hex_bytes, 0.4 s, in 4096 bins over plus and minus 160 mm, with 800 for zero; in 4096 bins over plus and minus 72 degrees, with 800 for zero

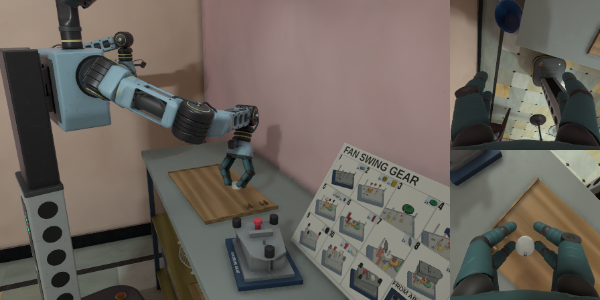R 25 469 1092, -17 91 -38, -91 0 41, 25, tips 19 -20 131, 19 21 131, -19 23 132, -19 -23 132. L -430 258 1628, 0 100 0, 57 0 -82, 112, tips 19 66 131, 19 -66 131, -19 -66 131, -19 66 131. Base. Camera 555, 0 31 95, 100 1 0

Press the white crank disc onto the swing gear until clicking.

B11570865648801BAEC5D8008008008008008008007E67F980080E7FB8008047FF800800800000800800800800800800800800800800800800800800800
